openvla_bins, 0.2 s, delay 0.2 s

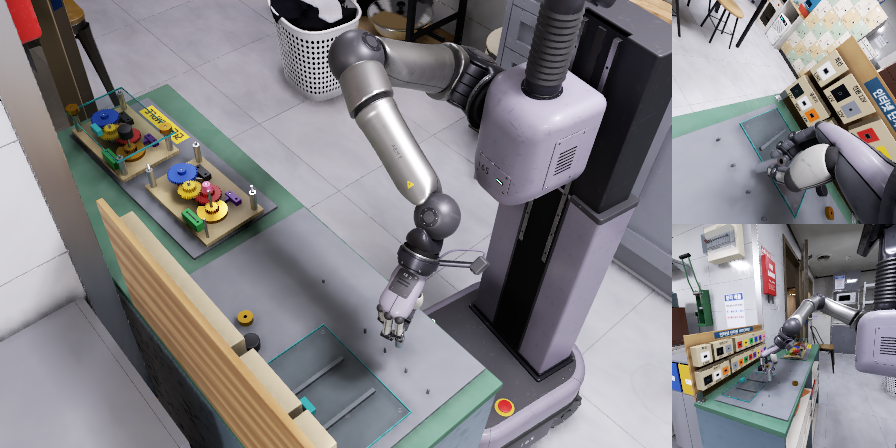R 103 170 1122, 0 68 74, -60 59 -54, 6, tips 13 29 104, 20 48 105, 5 48 105, -8 34 50. Base. Camera 1054, 0 -68 -74

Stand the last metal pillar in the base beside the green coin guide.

99 110 143 128 128 128 0 128 128 128 128 128 128 128 128 128 128 128 128 128 128 128
